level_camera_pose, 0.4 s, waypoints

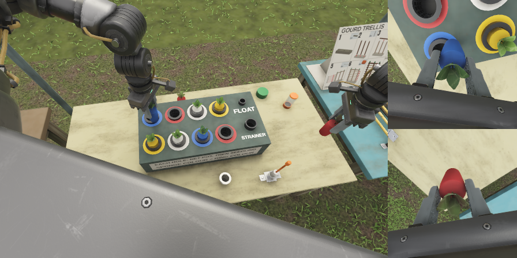R 464 526 311, 0 100 0, 28 0 96, 38. L -148 531 370, 1 100 0, -33 0 -94, 37. Base. Camera 725, 0 87 49, 100 0 0
R616632328500600500528500596038 L463633343501600500467500406037 B500500500

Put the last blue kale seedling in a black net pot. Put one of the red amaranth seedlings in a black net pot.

R582632329500600500528500596036 L459633349500600500458500409034
